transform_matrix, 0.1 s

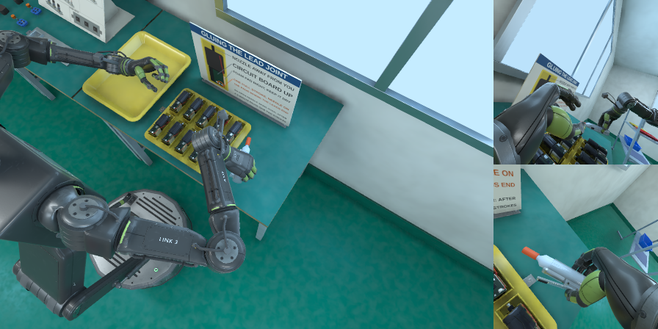R 420 -373 889, -1 12 -99, 34 -93 -12, 40, tips 15 18 124, 21 73 125, 4 74 126, -13 74 122, -27 70 109. L 491 1 984, -35 -93 -13, -78 37 -50, 31, tips 15 -24 125, 24 -69 125, 7 -69 125, -10 -41 66, -22 -39 59. Base. Camera 145 -580 1797, 30 20 -93, 55 -84 0
right matrix: 0.942 0.336 -0.005 0.420 0.334 -0.935 0.122 -0.373 0.036 -0.116 -0.993 0.889; gripper: 0.040; thumb: 0.015 0.018 0.124; index: 0.021 0.073 0.125; middle: 0.004 0.074 0.126; ring: -0.013 0.074 0.122; little: -0.027 0.070 0.109
left matrix: -0.514 -0.782 -0.352 0.491 0.079 0.366 -0.927 0.001 0.854 -0.505 -0.126 0.984; gripper: 0.031; thumb: 0.015 -0.024 0.125; index: 0.024 -0.069 0.125; middle: 0.007 -0.069 0.125; ring: -0.010 -0.041 0.066; little: -0.022 -0.039 0.059
base: 0.000 0.000 0.000

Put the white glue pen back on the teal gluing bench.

right matrix: 0.974 0.213 0.077 0.420 0.217 -0.975 -0.050 -0.404 0.065 0.065 -0.996 0.873; gripper: 0.025; thumb: 0.015 0.036 0.121; index: 0.022 0.062 0.123; middle: 0.004 0.069 0.124; ring: -0.013 0.073 0.122; little: -0.027 0.069 0.109
left matrix: -0.514 -0.782 -0.353 0.491 0.080 0.366 -0.927 0.008 0.854 -0.504 -0.125 0.987; index: 0.023 -0.069 0.125; ring: -0.010 -0.041 0.065; little: -0.021 -0.039 0.059
